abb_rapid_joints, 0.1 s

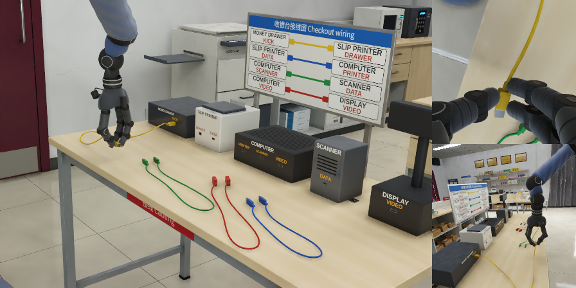R joints 54 86 -92 125 -56 -24 112, 408 -519 879, 5 2 -100, 98 18 5, 7, tips 0 -16 175, 15 12 177, -15 14 177. Torso joints 890. Base. Camera -626 -1896 1426, 70 64 -31, 68 -73 4
MoveAbsJ [54.3,85.9,-92.3,125.3,-55.9,-23.9,111.7], vmax, fine, tool0;
g_MoveTo 6.7;
Set_thumb [0.0,-16.0,175.5];
Set_index [15.2,12.4,177.3];
Set_middle [-15.2,13.9,177.3];
Set_torso [890.4];
Set_base [0.0,0.0,0.0];

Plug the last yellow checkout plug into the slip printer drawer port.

MoveAbsJ [55.2,84.6,-90.8,122.9,-56.8,-22.1,101.6], vmax, fine, tool0;
g_MoveTo 0.0;
Set_thumb [0.0,1.4,167.9];
Set_index [15.2,-0.9,171.6];
Set_middle [-15.2,0.1,171.6];
Set_base [-0.1,0.0,0.0];
